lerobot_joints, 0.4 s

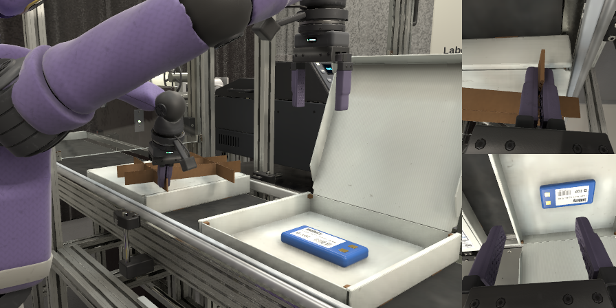R joints 132 45 -114 62 -69 106 -166, 403 -289 281, 0 0 -100, 0 100 0, 68. L joints 105 28 -113 97 87 -87 145, 386 128 83, 7 31 -95, -98 21 0, 2. Torso joints 405. Camera -92 -702 326, 62 76 -19, 78 -63 0
{"right_j1.pos": 132.3, "right_j2.pos": 45.4, "right_j3.pos": -114.3, "right_j4.pos": 62.3, "right_j5.pos": -68.8, "right_j6.pos": 106.0, "right_j7.pos": -165.8, "right_grip.pos": 100, "left_j1.pos": 105.0, "left_j2.pos": 28.1, "left_j3.pos": -112.8, "left_j4.pos": 96.5, "left_j5.pos": 87.2, "left_j6.pos": -86.9, "left_j7.pos": 145.0, "left_grip.pos": 3, "t1.pos": 405.1}

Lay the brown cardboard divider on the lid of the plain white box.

{"right_j1.pos": 132.2, "right_j2.pos": 45.5, "right_j3.pos": -114.3, "right_j4.pos": 62.6, "right_j5.pos": -68.8, "right_j6.pos": 105.9, "right_j7.pos": -165.7, "right_grip.pos": 100, "left_j1.pos": 103.2, "left_j2.pos": 32.7, "left_j3.pos": -115.5, "left_j4.pos": 83.4, "left_j5.pos": 87.7, "left_j6.pos": -84.9, "left_j7.pos": 139.6, "left_grip.pos": 0, "t1.pos": 406.0}
